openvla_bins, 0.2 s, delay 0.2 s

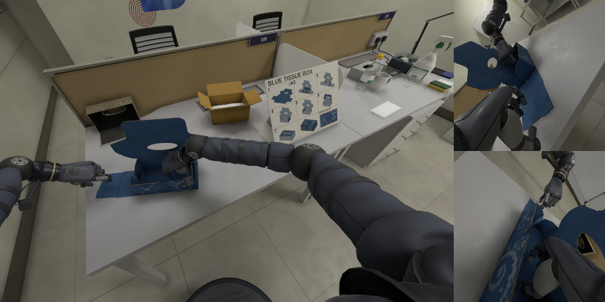R -194 95 712, 0 50 87, -100 -3 2, 27, tips 12 14 125, 16 68 125, 7 43 66, -10 41 58, -21 40 53. L -477 123 687, 5 41 91, -98 20 -3, 29, tips 16 -17 107, 16 -78 107, 6 -43 74, -9 -40 66, -21 -39 59. Base. Head -12 48. Camera 607, 0 -67 -74

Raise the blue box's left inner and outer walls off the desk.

128 128 128 128 128 128 130 128 126 128 128 129 128 128 128 130 129 127 130 128 129 129 128 128 128 128 128 128 77 128 128 128 128 128 128 128 128 128 128 128 128 128 128 128 128 128 128 128 128
